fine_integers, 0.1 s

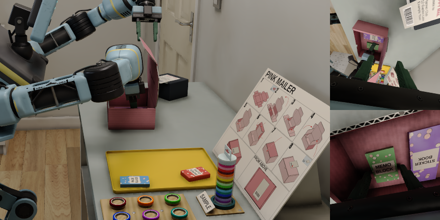R 548 -12 25, 14 -3 -99, 6 100 -2, 66. L 620 226 251, -3 -54 -84, 100 -4 -1, 51. Base. Camera 330 -1576 599, 19 92 -33, 98 -19 5
54781,-1164,2546,868,29992,-386,6635,61993,22616,25060,19412,18722,-5735,5055,0,0,0

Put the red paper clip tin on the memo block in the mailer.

54411,-1352,6445,866,29975,-373,6635,61977,22631,25067,19407,18717,-5735,5055,-6,-1,0
